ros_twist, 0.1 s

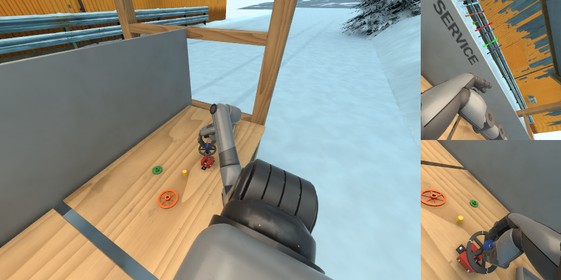R 395 -611 142, -1 0 -100, 98 19 -1, 20, tips 17 29 123, 25 65 124, 6 64 124, -14 42 57. L 532 319 629, 31 -95 9, -92 -27 30, 96, tips 17 13 122, 29 -106 123, 6 -107 125, -18 -107 121. Base. Head -62 41. Camera 90 -76 706, 36 -67 -65, -88 -47 0

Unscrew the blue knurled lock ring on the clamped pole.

right_twist: {linear: {x: -0.003, y: -0.002, z: 0.009}, angular: {x: 0.05, y: -0.04, z: 2.10}}
right_gripper: {position: 0.005}
right_thumb: {thumb_x: 0.000, thumb_y: 0.000, thumb_z: 0.000}
right_index: {index_x: 0.000, index_y: 0.000, index_z: 0.000}
right_middle: {middle_x: 0.000, middle_y: 0.000, middle_z: 0.000}
right_ring: {ring_x: 0.000, ring_y: 0.000, ring_z: 0.000}
left_twist: {linear: {x: 0.000, y: 0.000, z: 0.000}, angular: {x: 0.00, y: 0.00, z: 0.00}}
left_gripper: {position: 0.096}
left_thumb: {thumb_x: 0.000, thumb_y: 0.000, thumb_z: 0.000}
left_index: {index_x: 0.000, index_y: 0.000, index_z: 0.000}
left_middle: {middle_x: 0.000, middle_y: 0.000, middle_z: 0.000}
left_ring: {ring_x: 0.000, ring_y: 0.000, ring_z: 0.000}
cmd_vel: {linear: {x: 0.000, y: 0.000}, angular: {z: 0.00}}
head: {pan: 0.00, tilt: 0.00}
